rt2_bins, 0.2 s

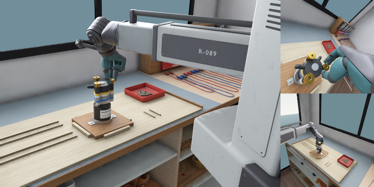R 620 290 200, -1 -1 -100, 80 -60 0, 24, tips 14 28 122, 23 66 123, 6 68 123, -8 28 64, -17 31 56. Base. Camera -399 533 572, 87 -31 -38, -32 -95 3

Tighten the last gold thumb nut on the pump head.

0 127 128 128 128 129 219 182 128 128 128 128 128 128 128 128 128 128 128 129 128 128 130 128 128 128
